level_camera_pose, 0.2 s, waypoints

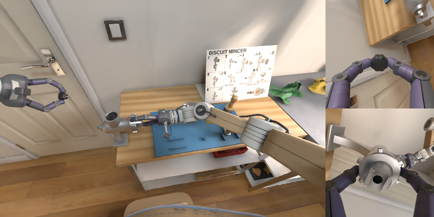R -115 451 316, -99 0 -17, 6 -93 -37, 64, tips 0 -41 146, 0 39 146. L -369 327 344, 41 72 56, -8 64 -76, 23, tips 0 19 145, 0 -20 146. Base. Head -9 49. Camera 582, 0 75 66, 100 0 0
R471613329401500483506407463064t500500500i500500500 L408582336541572556492564424023t500500500i500500500 B500500500 E500500

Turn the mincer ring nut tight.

R471613329401501483497401512049t500527494i500457486 L408582336541572556492564424008t500476489i500535482 E501500
